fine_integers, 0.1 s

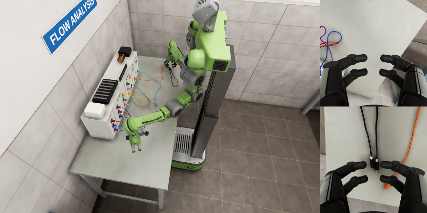R 287 -522 48, 0 0 -100, 95 31 0, 27, tips 18 -21 131, 18 21 130, -18 21 130, -18 -21 130. L 374 496 193, 0 0 -100, -40 92 0, 26, tips 18 21 131, 18 -21 130, -18 -21 131, -18 21 131. Base. Camera 125 1012 1284, 11 -62 -78, -98 -18 0
28743,-52228,4795,-18405,-25430,8,2687,1820,-2143,13063,1842,2144,13007,-1842,2127,13026,-1842,-2118,13049,37448,49621,19345,6368,-30762,74,2608,1846,2108,13102,1842,-2100,13032,-1842,-2104,13099,-1842,2108,13068,0,0,0

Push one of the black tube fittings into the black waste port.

27406,-51157,1762,-18460,-25389,28,2674,1822,-2185,13096,1842,2172,13019,-1842,2150,13025,-1842,-2143,13051,37427,49652,19336,6368,-30763,85,2598,1847,2102,13100,1842,-2147,13040,-1842,-2142,13095,-1842,2145,13064,15,3,1
